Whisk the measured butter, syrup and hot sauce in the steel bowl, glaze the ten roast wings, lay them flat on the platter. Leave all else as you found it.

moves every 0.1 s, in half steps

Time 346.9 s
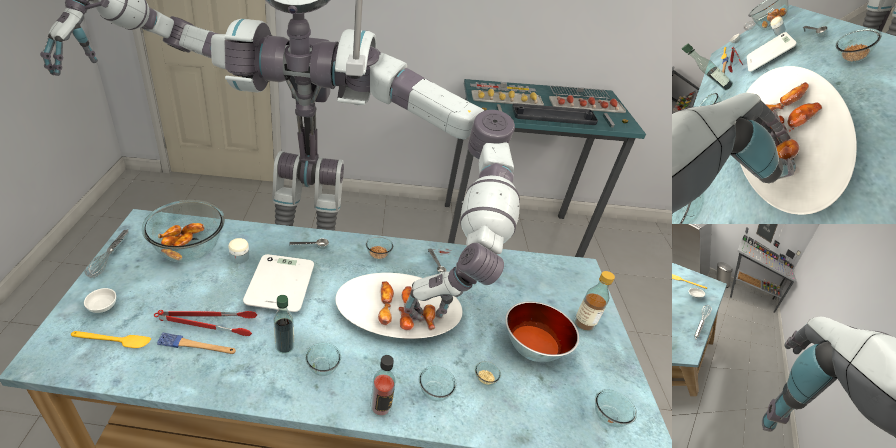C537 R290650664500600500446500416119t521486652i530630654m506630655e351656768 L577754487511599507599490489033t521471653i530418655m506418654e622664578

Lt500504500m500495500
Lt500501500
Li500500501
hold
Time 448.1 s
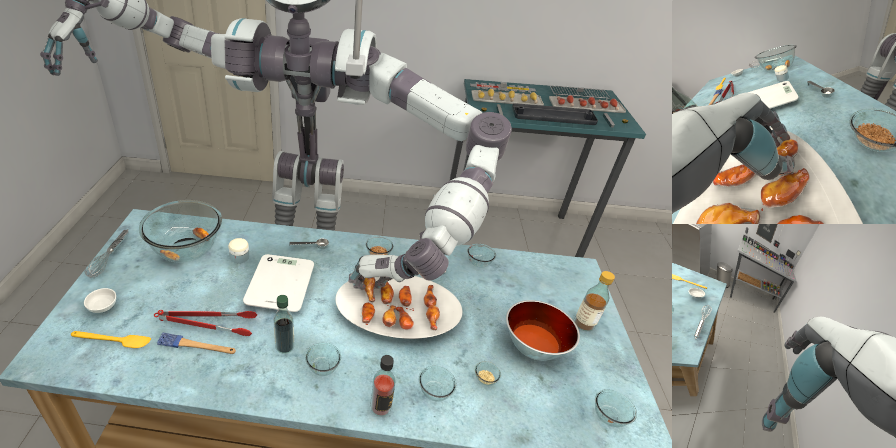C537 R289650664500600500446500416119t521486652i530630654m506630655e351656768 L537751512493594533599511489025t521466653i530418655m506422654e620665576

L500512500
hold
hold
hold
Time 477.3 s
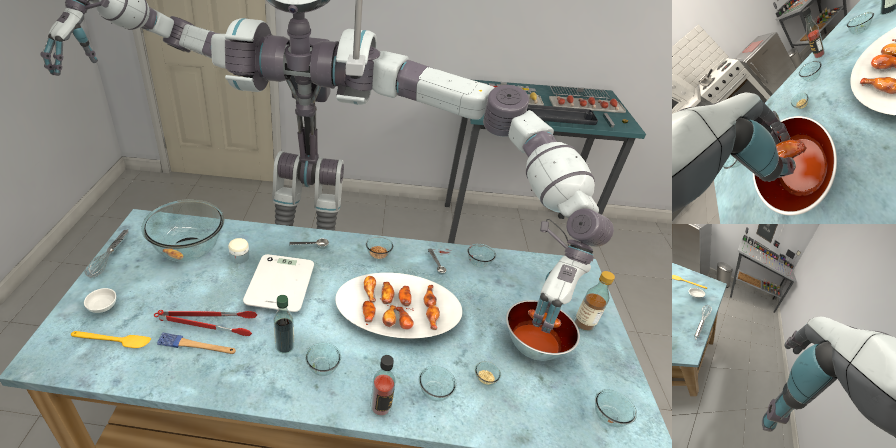C537 R290650664500600500446500416119t521486652i530630654m506630655e351656768 L645733467500600500552500586031t522469653i530417655m506417655e634650592

hold
hold
hold
hold
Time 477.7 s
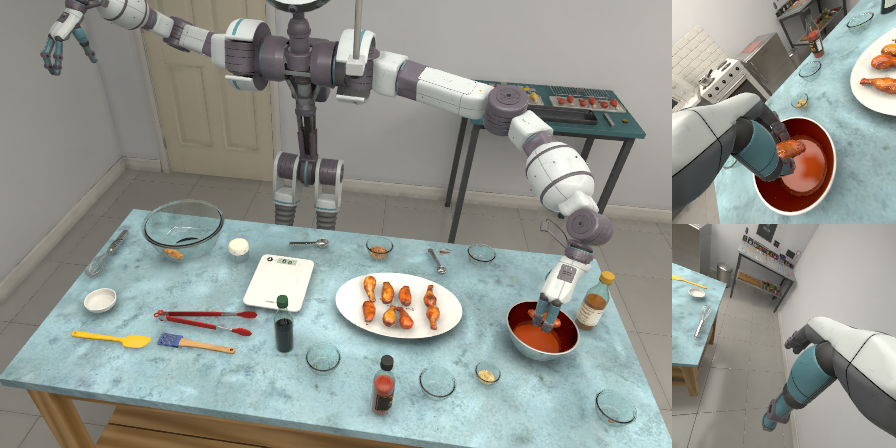C537 R289650664500600500446500416119t521486652i530630654m506630655e351656768 L645733467500600500552500585031t522469653i530417655m506417655e634650592

L500500500
hold
L481492509502512498500
L456480520504526497500
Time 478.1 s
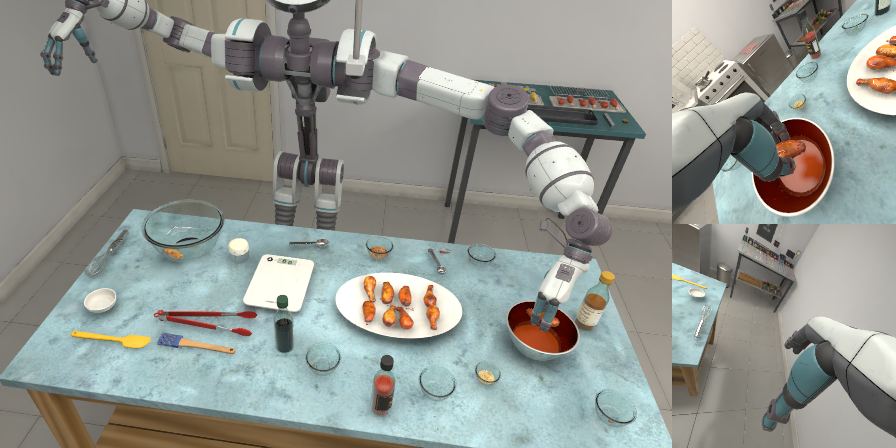C537 R290650664500600500446500416119t521486652i530630654m506630655e351656768 L643732468501600500556499583031t522469653i530417655m506417655e634650592

L429468530505540495500
L414462538507548495500
L405460542509554493500
L403466544509556493500e500480498
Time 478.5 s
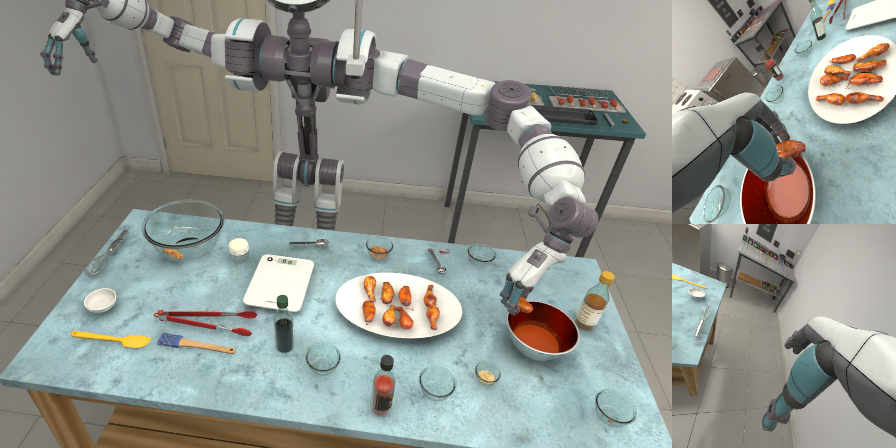C537 R289650664500600500446500416119t521486652i530630654m506630655e351656768 L627725476507600504580492560031t522469653i530417655m506417655e636648595

L401482542509556493500
L399504544507556493500
L401530544507558491500
L407546543505558489500
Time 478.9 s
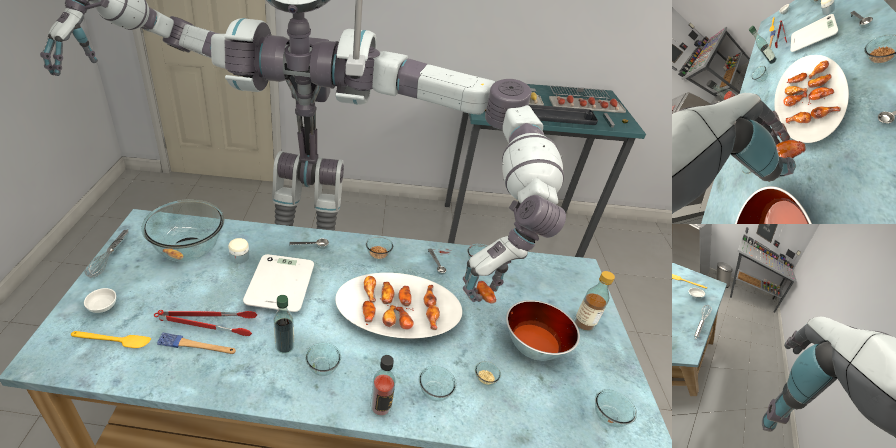C537 R289650664500600500446500416119t521486652i530630654m506630655e351656768 L607727484516599503596484524031t522469653i530417655m506417655e635646593

L413556542505554491500
L421562539503550492500e484506474
L436564531503540494500
L456562520501526496500
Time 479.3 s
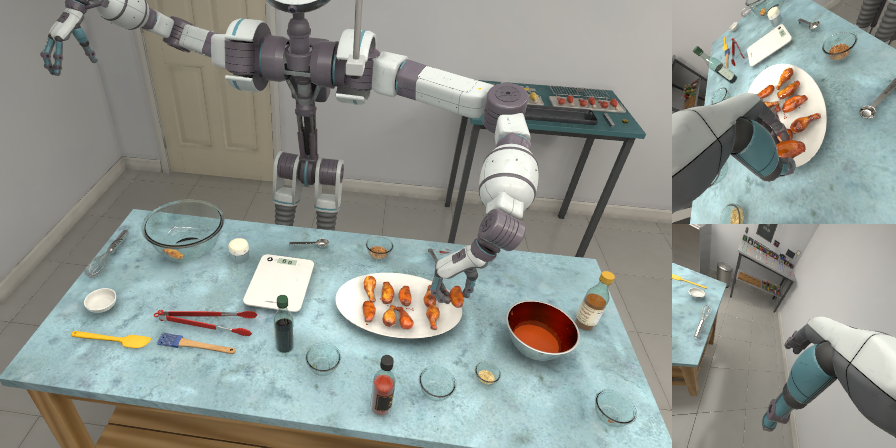C537 R289650664500600500446500416119t521486652i530630654m506630655e351656768 L593739491522598498597478493031t522469653i530417655m506417655e632648589

L478560513502514498500
L491556505
L496540503500502502500
hold
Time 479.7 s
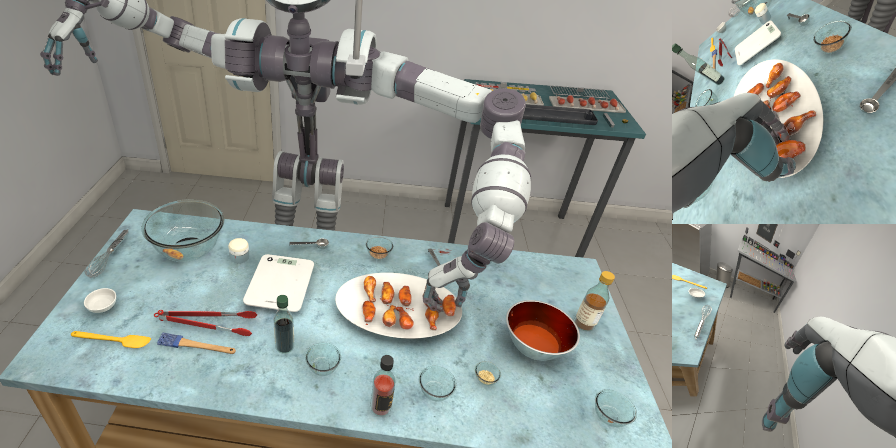C537 R290650664500600500446500416119t521486652i530630654m506630655e351656768 L591748492522598497597478488031t522469653i530417655m506418654e630651586

hold
hold
L502506498502500498500
hold
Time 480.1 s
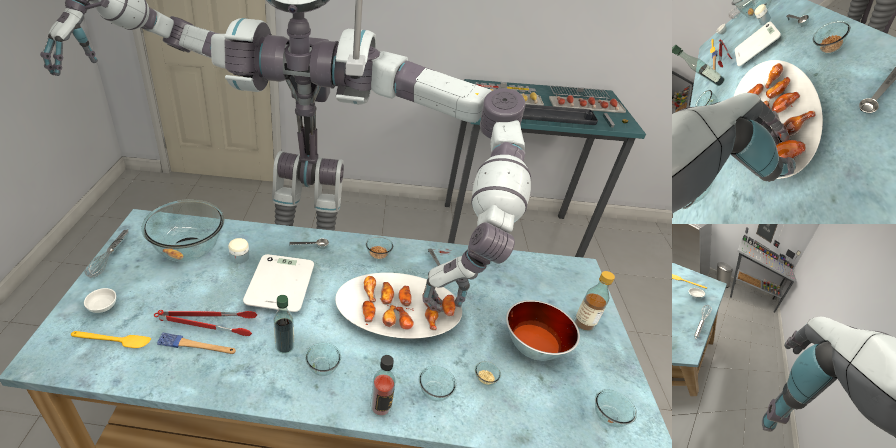C537 R289651664500600500446500416119t521486652i530630654m506630655e351656768 L591748492522598497597478488031t522469653i530417655m506418654e630651586

hold
hold
hold
hold
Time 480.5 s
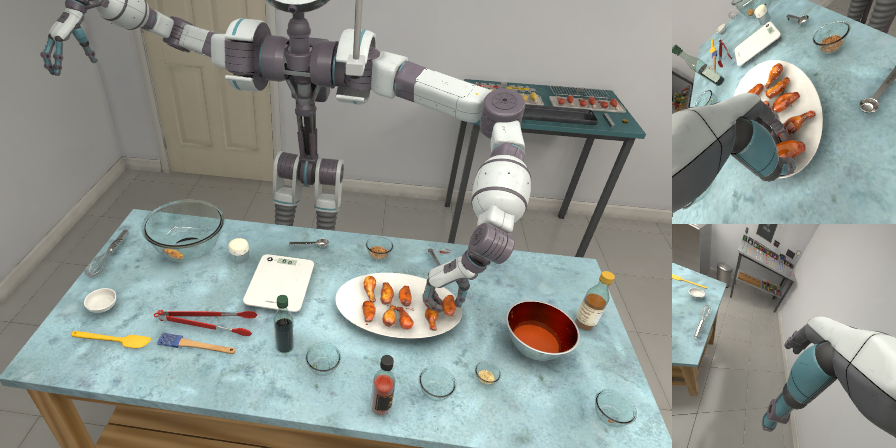C537 R289651664500600500446500416119t521486652i530630654m506630655e351656768 L591749492521598497597478488031t522469653i530417655m506418654e630651586

hold
hold
hold
L500504500
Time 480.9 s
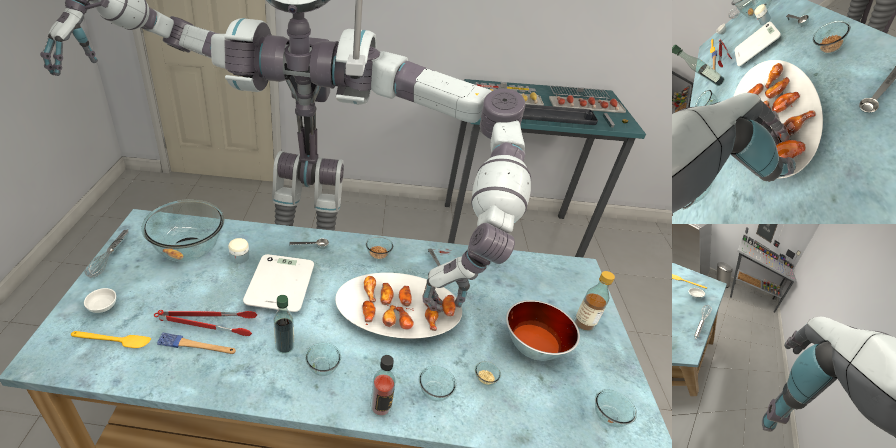C537 R289650664500600500446500416119t521486652i530630654m506630655e351656768 L591749492522598497597478488031t522469653i530417655m506418654e630651586

hold
hold
Lt500489497i500507498
hold
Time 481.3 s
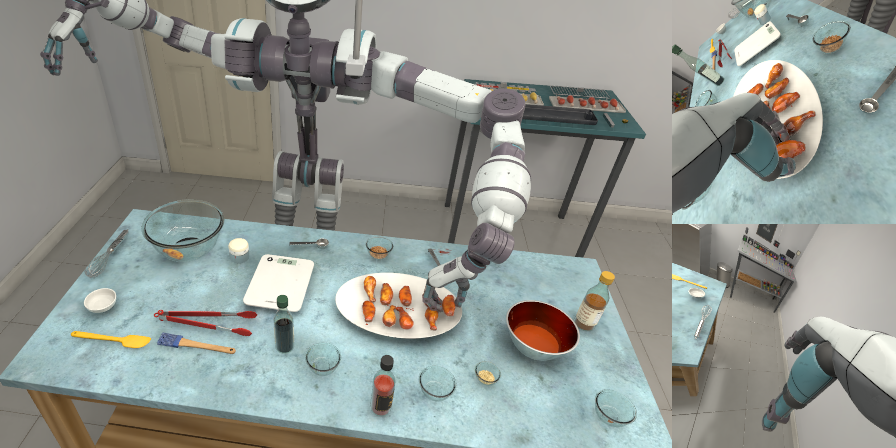C537 R289650664500600500446500416119t521486652i530630654m506630655e351656768 L591749492522598498597478488031t522469653i530418655m506418655e630651586

hold
hold
hold
hold
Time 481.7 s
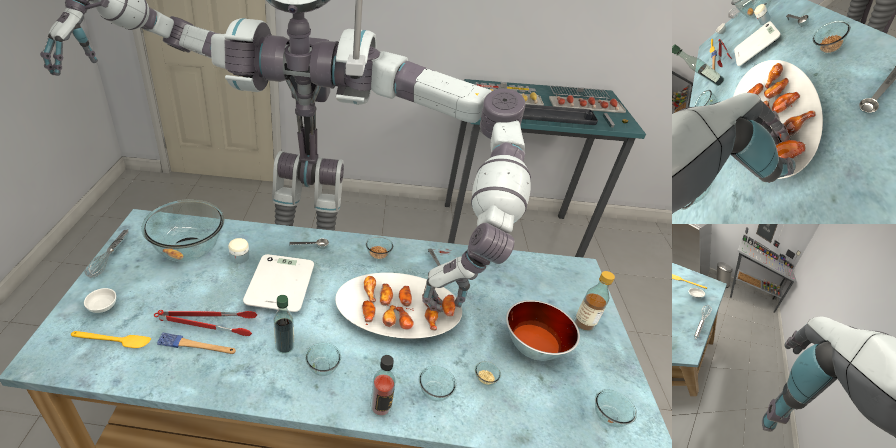C537 R289650664500600500446500416119t521486652i530630654m506630655e351656768 L591749492522598498597478488031t522469653i530418655m506418655e630651586

hold
hold
hold
hold
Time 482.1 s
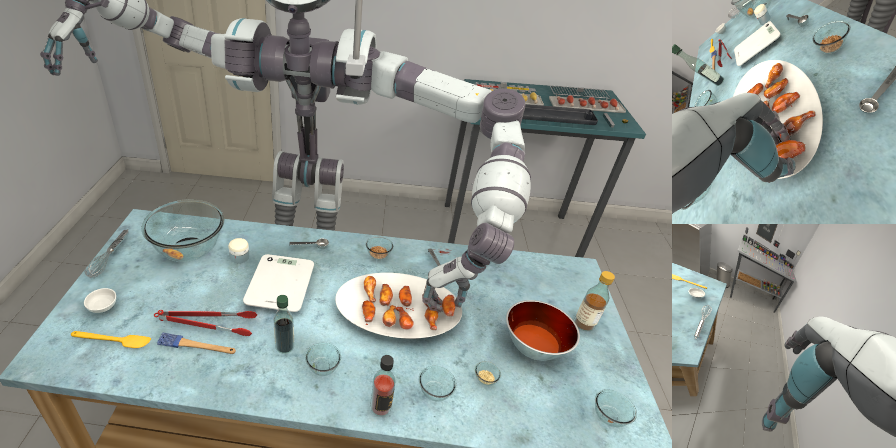C537 R289650664500600500446500416119t521486652i530630654m506630655e351656768 L591749492522598498597478488031t522469653i530418655m506418655e630651586

hold
hold
hold
hold
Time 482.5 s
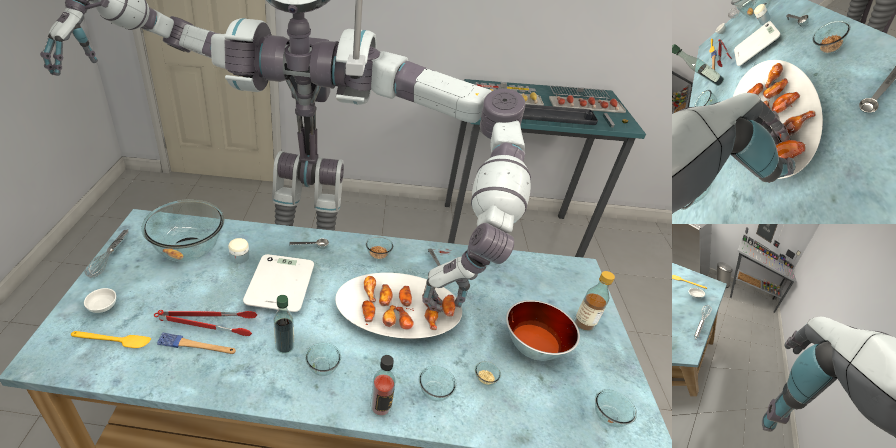C537 R289650664500600500446500416119t521486652i530630654m506630655e351656768 L591749492522598498597478488031t522469653i530418655m506418655e630651586

hold
hold
hold
hold
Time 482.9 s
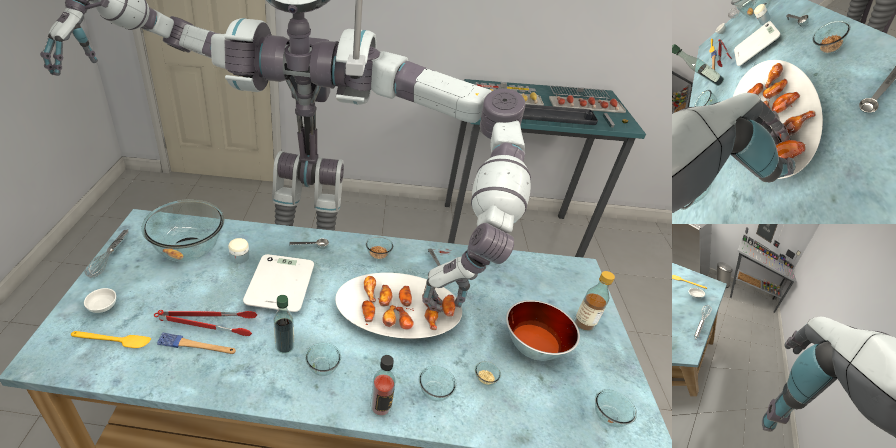C537 R289650664500600500446500416119t521486652i530630654m506630655e351656768 L591749492522598498597478488031t522469653i530418655m506418655e630651586

hold
hold
hold
hold
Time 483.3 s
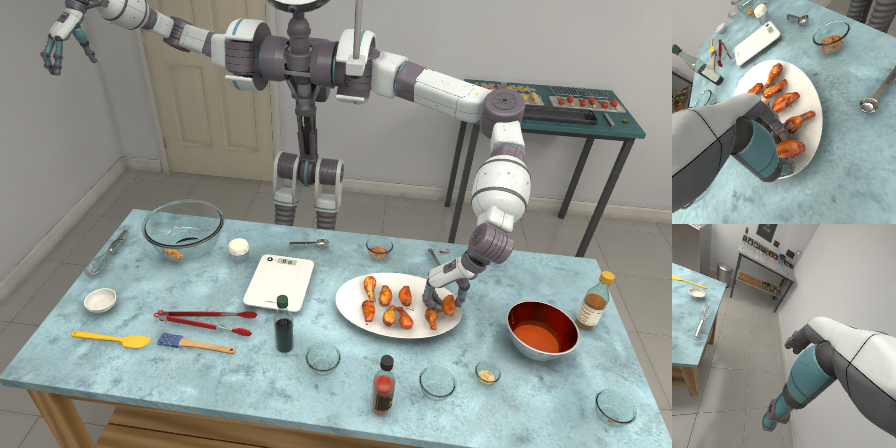C537 R289650664500600500446500416119t521486652i530630654m506630655e351656768 L591749492522598498597478488031t522469653i530418655m506418655e630651586

hold
hold
hold
hold
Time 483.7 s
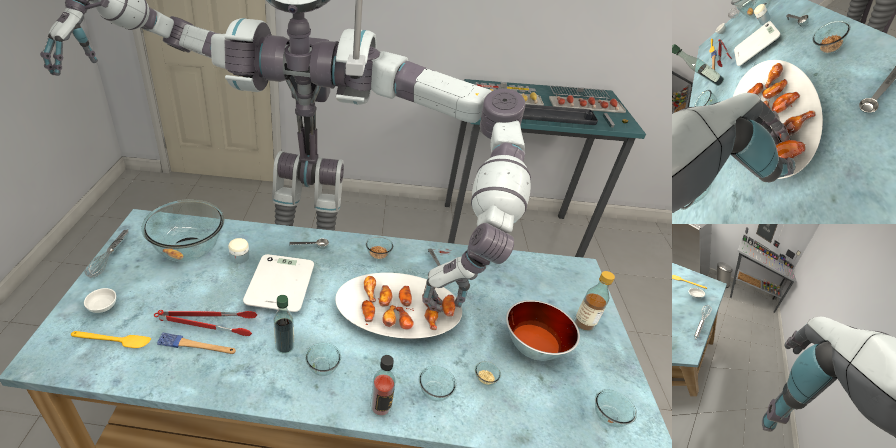C537 R289650664500600500446500416119t521486652i530630654m506630655e351656768 L591749492522598498597478488031t522469653i530418655m506418655e630651586

hold
hold
L502504500500500500500
L508502501501498508500
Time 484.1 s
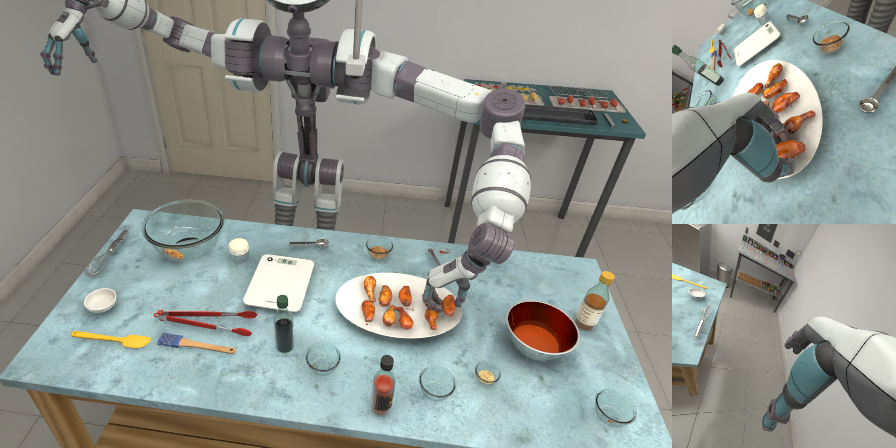C537 R289650664500600500446500416119t521486652i530630654m506630655e351656768 L591749492521598497597479488031t522469653i530418655m506418655e630651586

L516500502502496514500
L521504503503494520500
L519506503501494520500
L511510505
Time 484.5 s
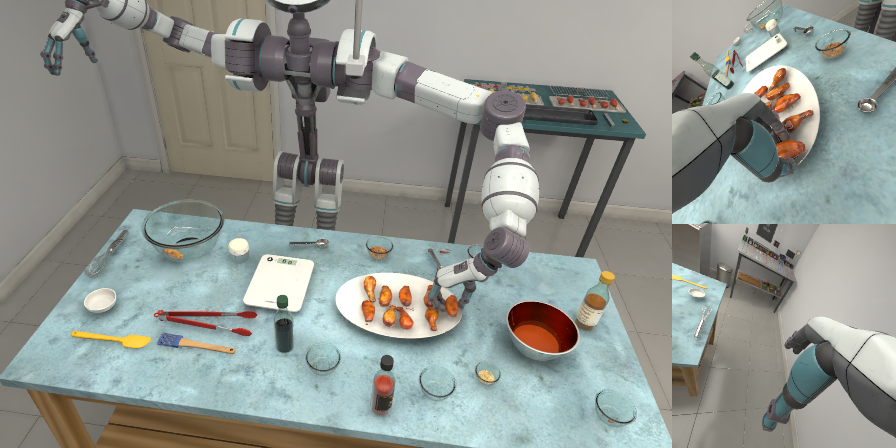C537 R290650664500600500446500416119t521486652i530630654m506630655e351656768 L594750493508600499599492491031t522469653i530418655m506417655e631653588

L504508501501498504500
hold
hold
hold
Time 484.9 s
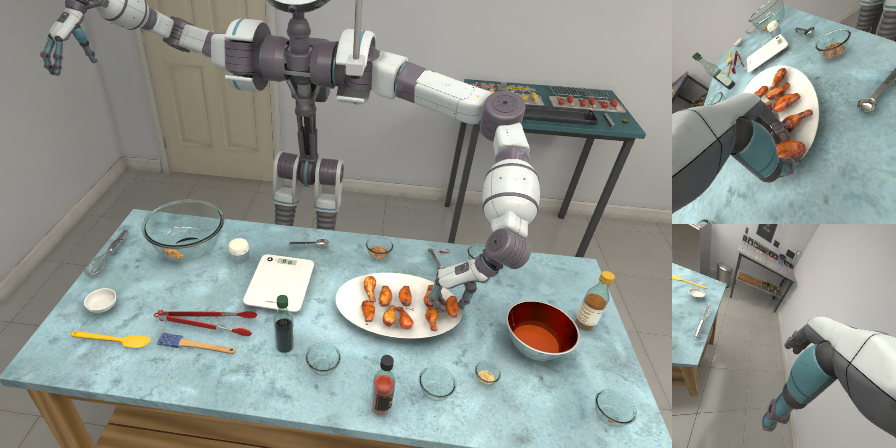C537 R289650664500600500446500416119t521486652i530630654m506630655e351656768 L594750493508600500599492492031t522469653i530418655m506417655e631654588

L500502500
hold
hold
hold
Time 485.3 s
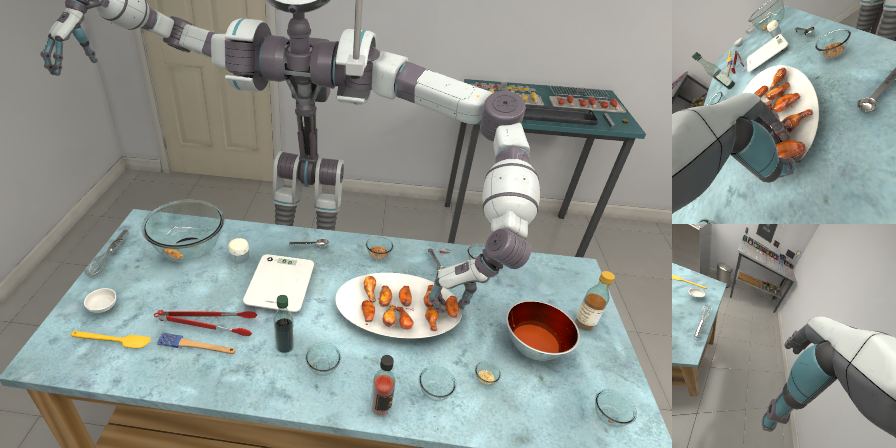C537 R290650664500600500446500416119t521486652i530630654m506630655e351656768 L594750493508600499599492492031t521469653i530418655m506417655e631654588

hold
hold
hold
hold
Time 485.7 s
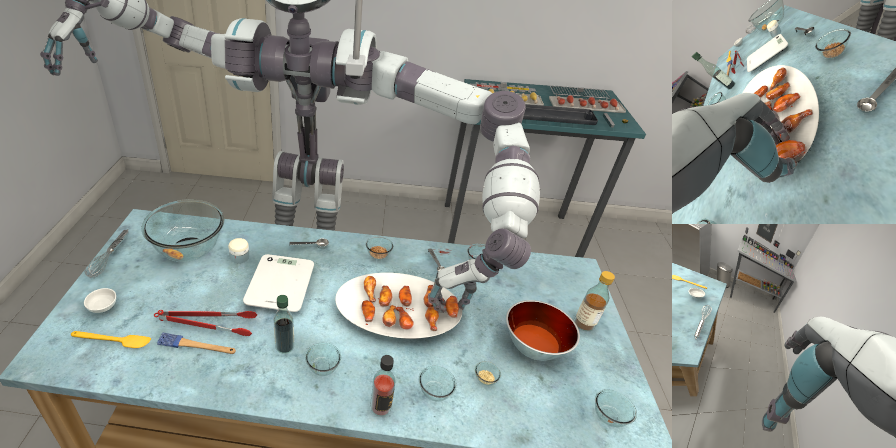C537 R290650664500600500446500416119t521486652i530630654m506630655e351656768 L594750493508600500599492492031t521469653i530418655m506417655e631654588

Lt501493499i500504499m500503499
L502498500t500498500i500501500m500501500
L504494499t500501500i500499500m500499500
L504490499
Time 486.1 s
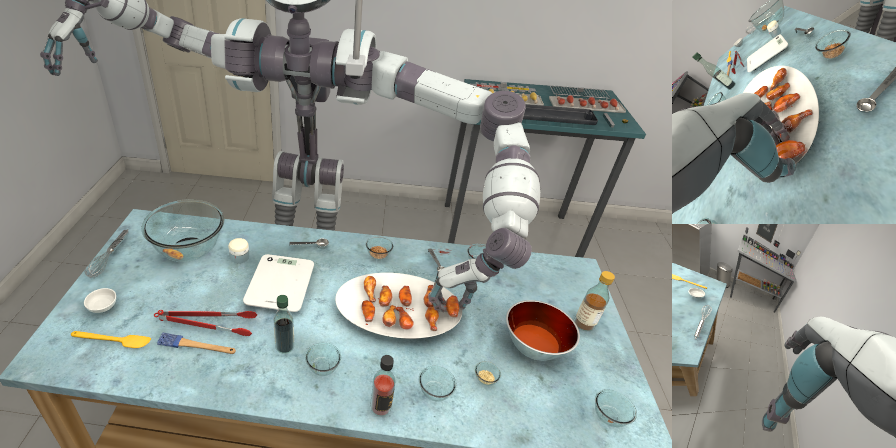C537 R289650664500600500446500416119t521486652i530630654m506630655e351656768 L594750493508600500599492491034t521471653i530416655m506416655e631653588

L502480500t500501500i500499500m500499500e505488505
L500470500i500499500m500499500e505484505
L498450500t500503500i500497500m500496500e507482509
L488436500i500497500e508482513
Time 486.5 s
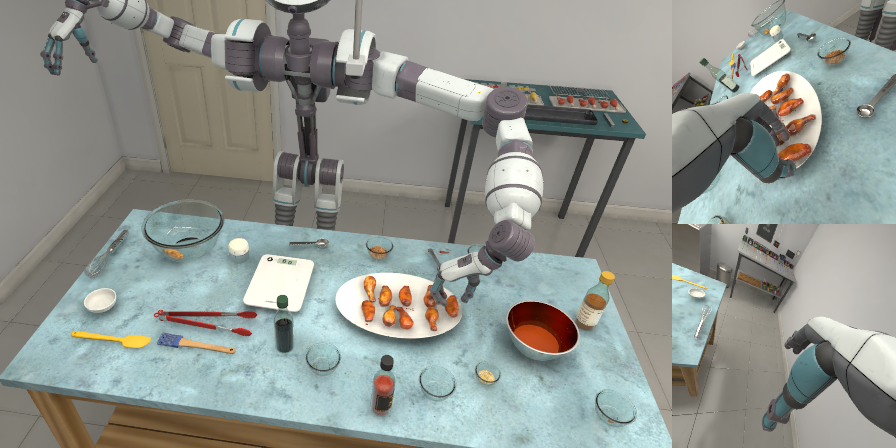C537 R290650664500600500446500416119t521486652i530630654m506630655e351656768 L594742493508600499599492491038t521472653i530414655m506414655e633651589

L459446508500494500500t500502500i500497500m500496500e510484517
L423464515500488502500t500499500e510488517
L392480523500484502500t500499500e510492515
L376486525500482502500m500500499e505494507
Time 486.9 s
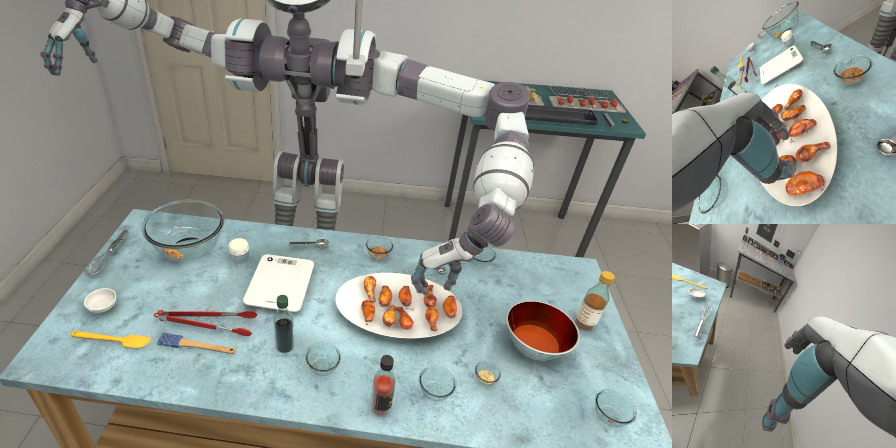C537 R290650664500600500446500416119t521486652i530630654m506630655e351656768 L578735496508600500600492500041t521473653i530412655m506411655e634648592

L370490526498480502500e503496504
L370490526498480502500i499500500e497496496
L371494530498480502500e492496487
L369494529500480502500e487496480
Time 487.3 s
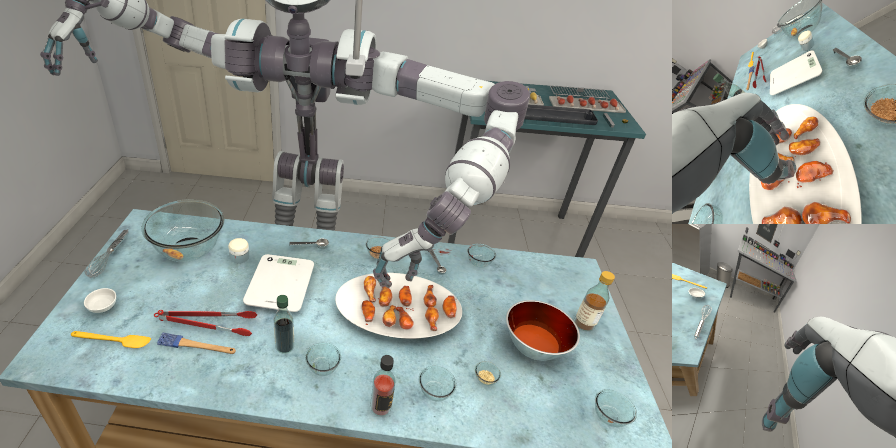C537 R290650664500600500446500416119t521486652i530630654m506630655e351656768 L552734502507600500599493514041t521473653i530412655m506411654e634647591

L368492527499480504500e482496472
L368492526499482504500e477496465
L371492528499482504500e472494459
L371492528498482502500e467492454
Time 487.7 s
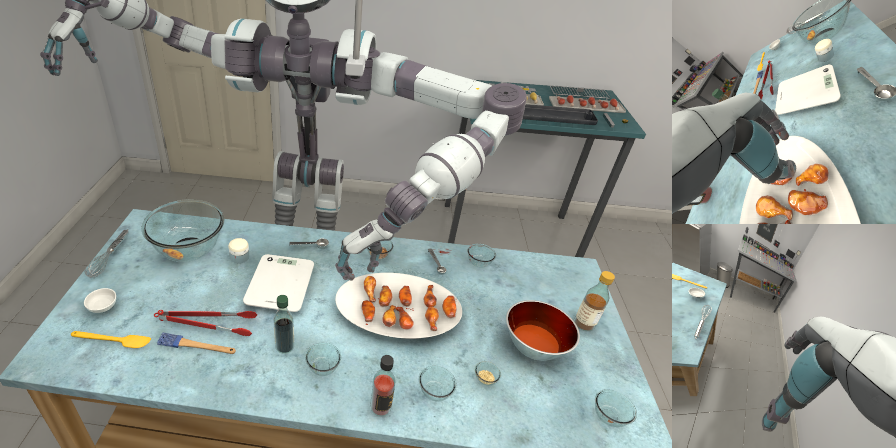C537 R290650664500600500446500416119t521486652i530630654m506630655e351656768 L525732507506600501596494527041t521473653i529412655m506411654e629646584

L371492528498480502500e460490447
L371492528500480502500e451490440
L370492526500480502500e445492437
L370490524498480502500e438494434
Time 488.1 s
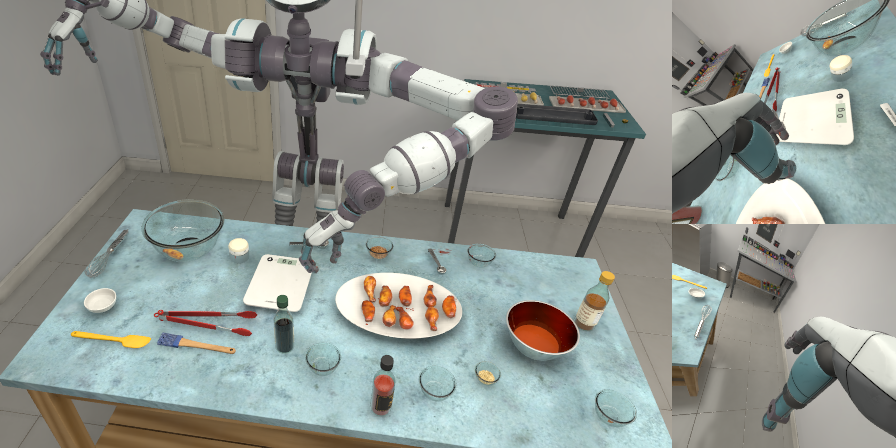C537 R290650664500600500446500416119t521486652i530630654m506630655e351656768 L499730512505600501591495540041t521473653i529412655m506411654e619644572

L371494528498480502500e430498431
L373494528498482502500e424502430
L372490526498482502500e416506431
L371494528498480502500e408512432
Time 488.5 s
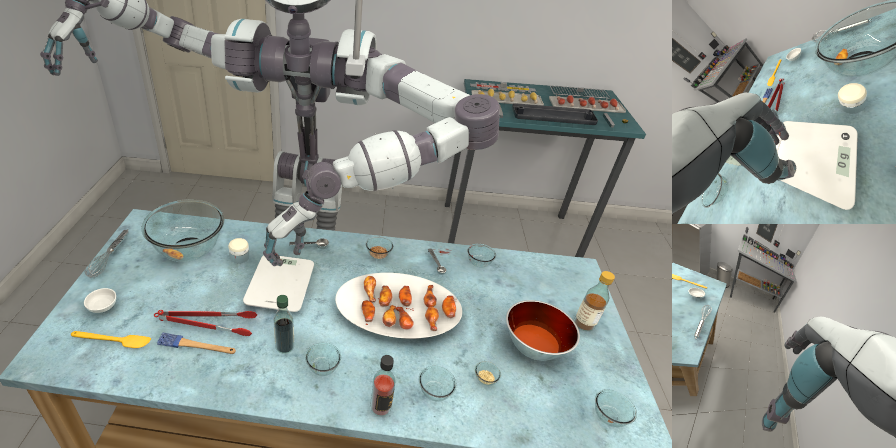C537 R290650664500600500446500416119t521486652i530630654m506630655e351656768 L473729517504600501585496552041t521473653i529412655m506411654e604644558

L371494528498480502500e400516433
L370492526498480502500e392516436
L370494526498480502500e385518441
L370490526498480502500e377516446
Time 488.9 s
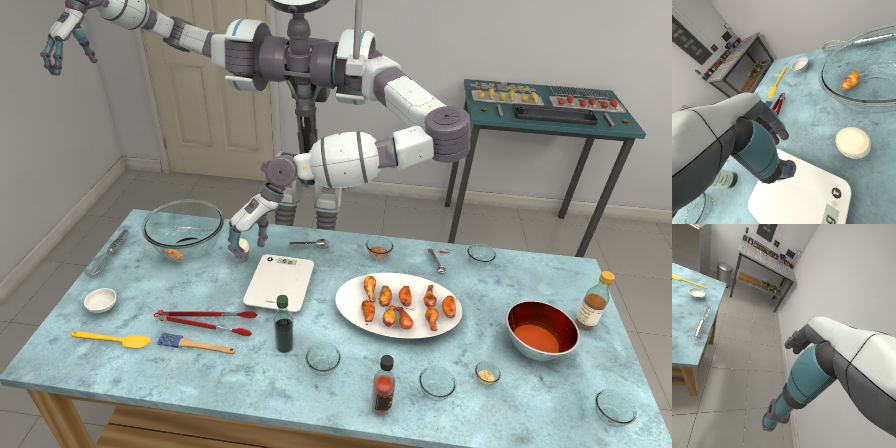C537 R290650664500600500446500416119t521486652i530630654m506630655e351656768 L447727523502600501577498564041t521473653i529412655m506411654e582647545

L372492526498480502500e372514451
L373494528498480500500e367516458
L370492526498482500500e362516467
L370490526498482502500e359512475
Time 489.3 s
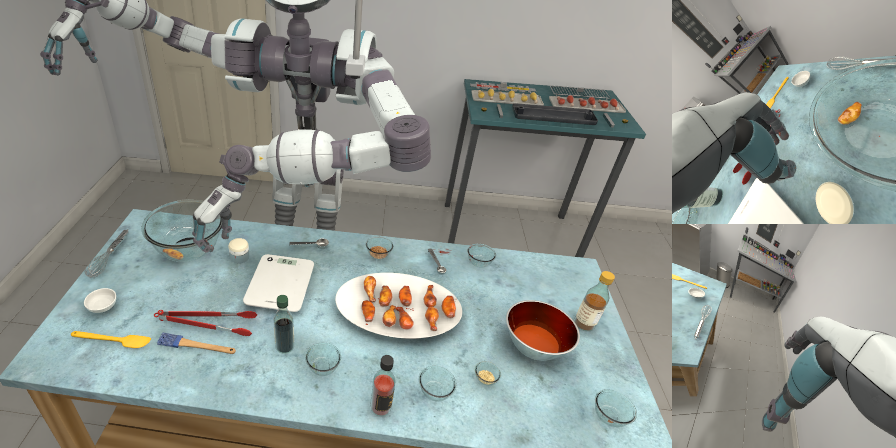C537 R290650664500600500446500416119t521486652i530630654m506630655e351656768 L421725528502600501568498573041t521473653i529412655m506411654e555650536

L370494526498480502500e358512482
L372494526498480502500e357512490
L374490526498482500500e361508499
L384492524498484500500e370508508
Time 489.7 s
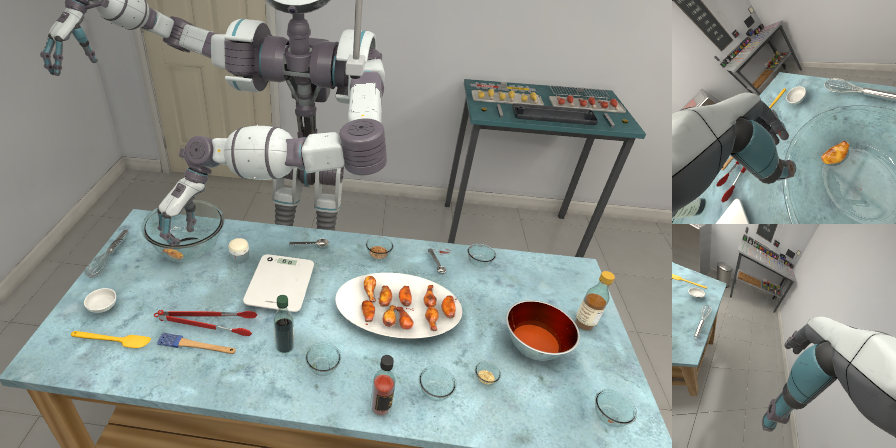C537 R289650664500600500446500416119t521486652i530630654m506630655e351656768 L395724533501600501557499582041t521473653i529412655m506411654e527652534

L406494521496486501500e394506511
L431496514496490503500e425504511
L465498507498494502500
hold
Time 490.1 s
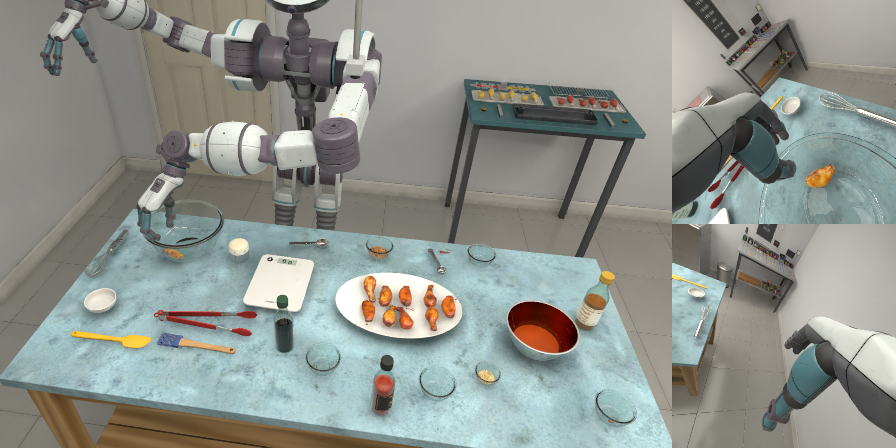C537 R289651664500600500446500416119t521486652i530630654m506630655e351656768 L383723536500600500552500585041t521473653i529412655m506411654e510652536

hold
hold
L500500500
hold
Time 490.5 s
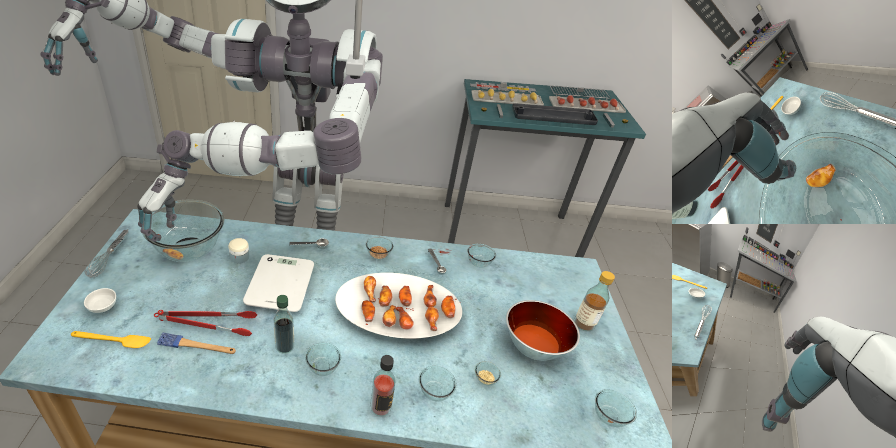C537 R290650664500600500446500416119t521486652i530630654m506630655e351656768 L383723536500600500552500585041t521473653i529412655m506411654e510653536

hold
L507512523496498503500t500503500i500496500m500497500
L515524548493496505500t500507500i500493500m500493500
L521534566491494505500t500510500i500490500m500490500e496524503
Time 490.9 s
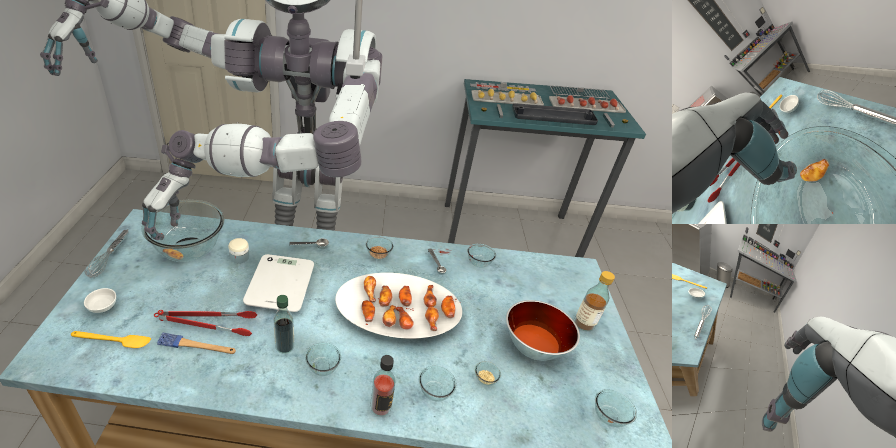C537 R289650664500600500446500416119t521486652i530630654m506630655e351656768 L385726542498600497551504586050t521477653i530407655m506406654e510655536

L519532564489494506500t500511500i500489500m500489500e490522503
L514540555490496503500t500510500i500491500m500491500e489526506
L510552541494496503500e489534508
L505556520e491534507
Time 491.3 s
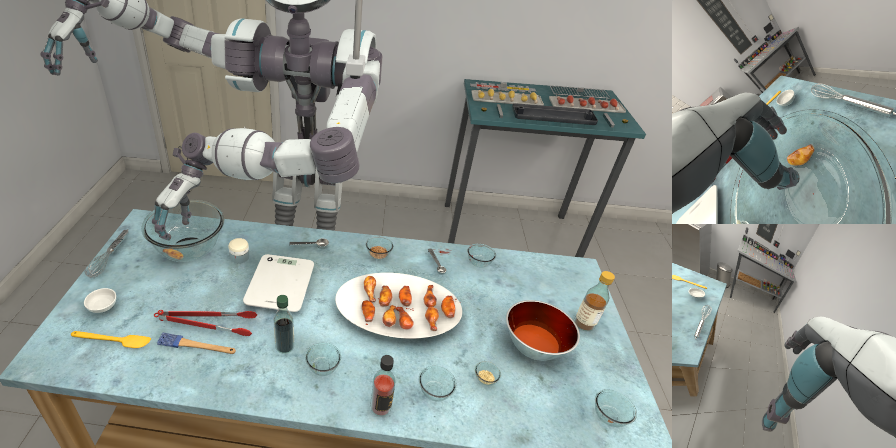C537 R289650664500600500446500416119t521486652i530630654m506630655e351656768 L387734551495599491547511588071t521488653i530397655m506396654e509660537

L501558506e495534507
L500552498e495530505
L500544498
L500540498
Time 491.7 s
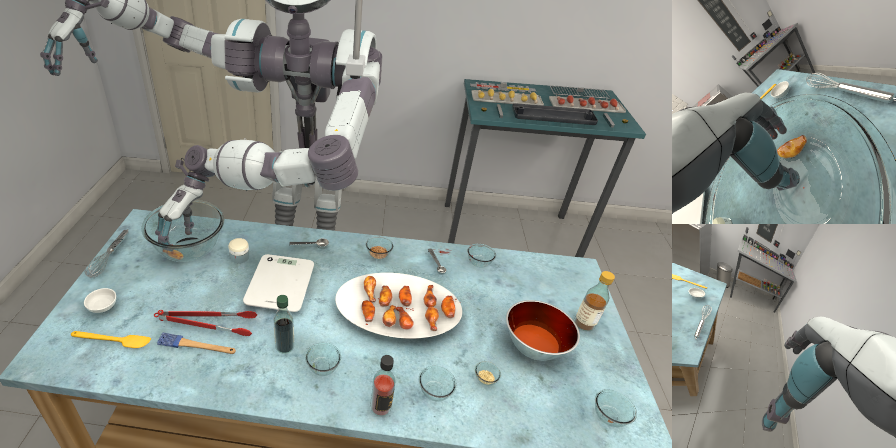C537 R290650664500600500446500416119t521486652i530630654m506630655e351656768 L387745551495599491547510588072t521488653i530396655m506396654e508666538

L498536498
L500536500
L503532504e499514504
L505522503
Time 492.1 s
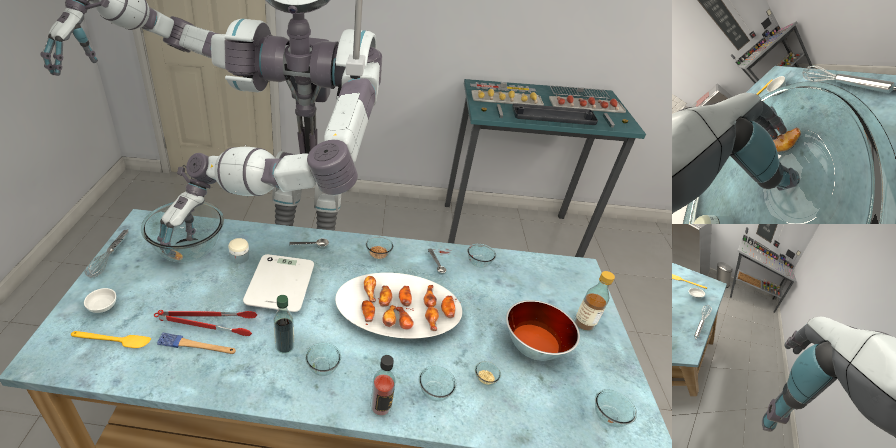C537 R290650664500600500446500416119t521486652i530630654m506630655e351656768 L387751552495599491547511588071t521488653i530396655m506397654e507671539

L505512505504500497500
L507508507506500497500m500498501
L507504507506500497500
L505502505
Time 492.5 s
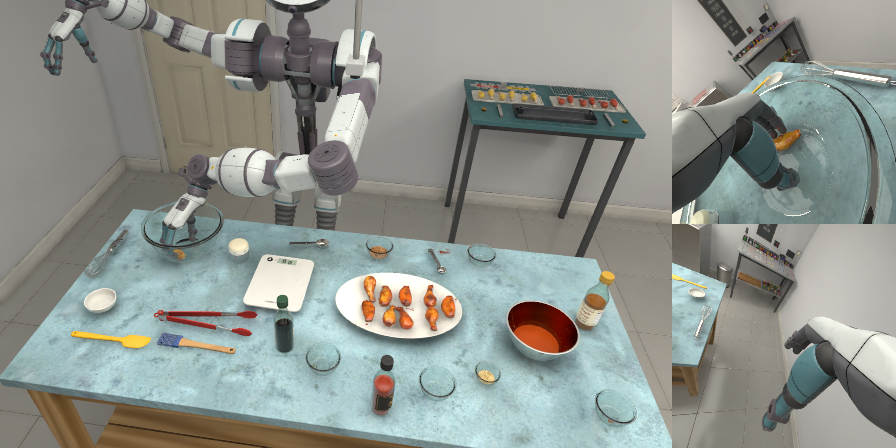C537 R289650664500600500446500416119t521486652i530630654m506630655e351656768 L389753553497600494547507588073t521489653i530396655m506395655e508671539

Lm500501500
L500500502
hold
hold
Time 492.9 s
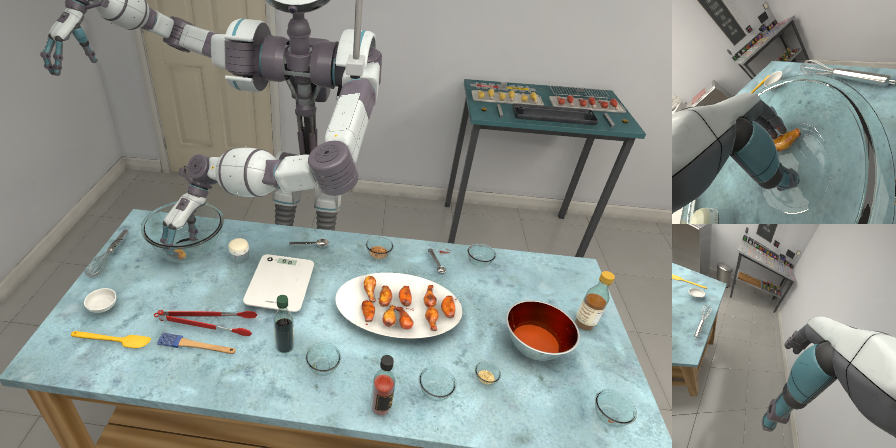C537 R289650664500600500446500416119t521486652i530630654m506630655e351656768 L389753554497600494547507588073t521489653i530396655m506395655e508672539

hold
L500500500502500500500t500496500i500503500m500504500
L500498500504500497500t500493500i500506500m500506500
L502498500504500497500t500495500i500505500
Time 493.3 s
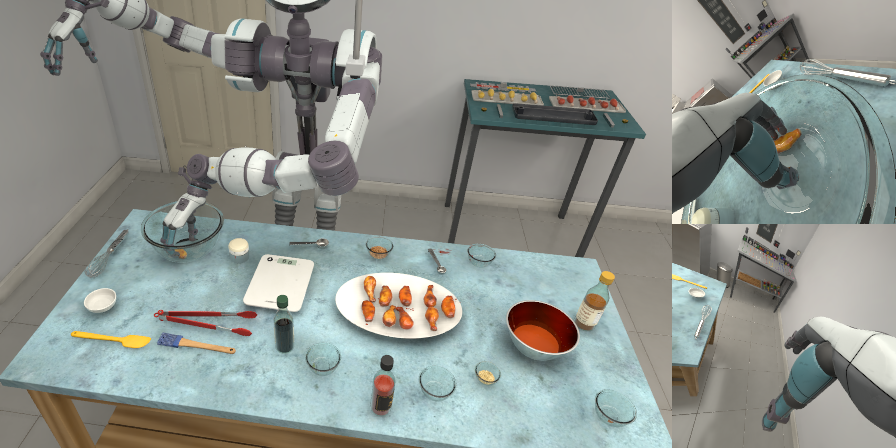C537 R290650664500600500446500416119t521486652i530630654m506630655e351656768 L389752554498600495547505588064t521484653i530400655m506400655e508672539

L502498500504500497500t500496500i500505500m500506500
L504500499504500497500t500496500i500505500m500505500
L502500500506500497500
L504500501506500497500t500496500
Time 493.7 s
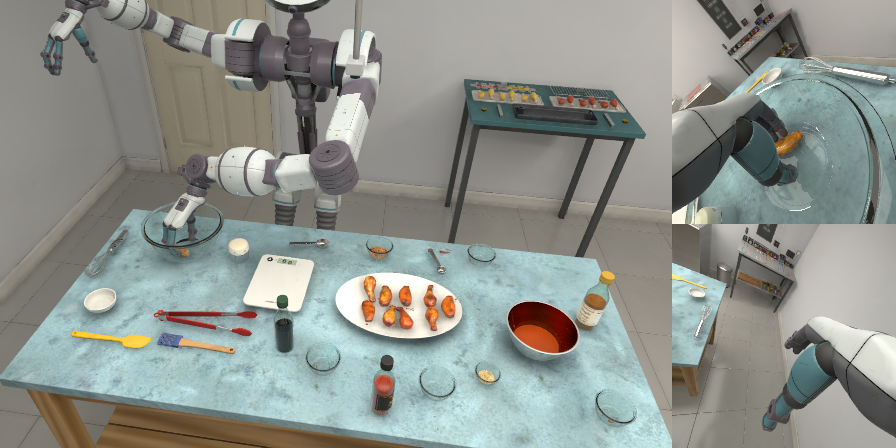C537 R290650664500600500446500416119t521486652i530630654m506630655e351656768 L390752554499600498547502588055t521480653i530405655m506405655e508671539

Li500503500m500502500
L501504496502500500500t500494499i500505499m500503499
L497510492t500499500i501500500m500500499
L497516494t500501500i500498500m500499500
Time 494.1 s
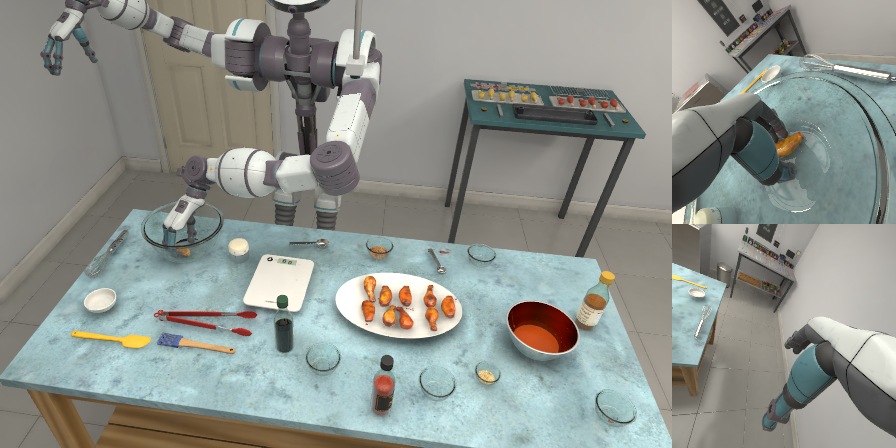C537 R290650664500600500446500416119t521486652i530630654m506630655e351656768 L390754553500600500547500588049t521476653i530408655m506407654e509672539

L498516498
Li500499500
hold
hold
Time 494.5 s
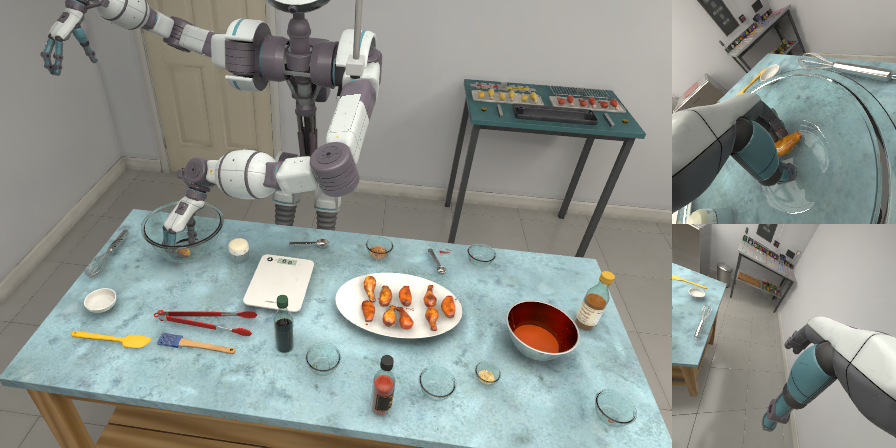C537 R290650664500600500446500416119t521486652i530630654m506630655e351656768 L389755553499600500547501588052t521478653i530407655m506406655e509673539

Li500499500
hold
L499504496
L497502494e496492499
